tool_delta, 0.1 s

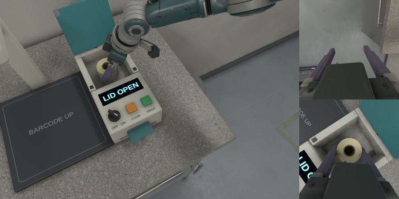R -134 539 400, -44 89 9, 20 0 98, 60. L 202 406 -41, 0 100 0, -46 0 89, 80. Camera 1514, -1 88 48, 100 2 0

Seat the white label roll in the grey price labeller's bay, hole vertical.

R498501504500500500494 L500500500
